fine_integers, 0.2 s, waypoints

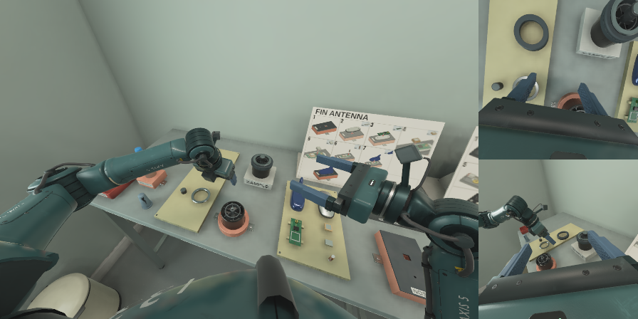R 390 -103 265, 58 79 -19, 81 -59 1, 110. L 479 134 110, 37 -9 -92, -23 -97 1, 82. Base. Camera 113 14 519, 75 12 -65, 16 -99 0
39042,-10298,26543,-18407,-9421,-15232,11000,47948,13417,11007,30129,-3471,5952,8245,0,0,0

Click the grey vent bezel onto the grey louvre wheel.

39039,-10297,26539,-18403,-9429,-15231,11000,52562,16193,9007,29996,-3606,6491,10645,-33,3,0
